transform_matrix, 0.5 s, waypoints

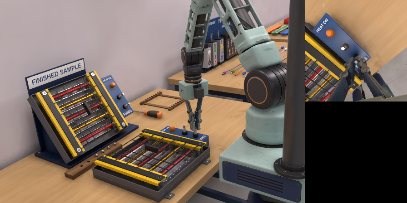R 407 -208 96, 0 0 -100, -48 -88 0, 9. Base. Camera -316 909 714, 60 -72 -36, -79 -61 -8
matrix: 0.876 -0.482 0.001 0.407 -0.482 -0.876 0.002 -0.208 0.000 -0.002 -1.000 0.096; gripper: 0.009
base: 0.000 0.000 0.000

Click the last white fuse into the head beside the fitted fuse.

matrix: 0.877 -0.481 0.000 0.406 -0.481 -0.877 0.003 -0.207 -0.002 -0.002 -1.000 0.078; gripper: 0.000
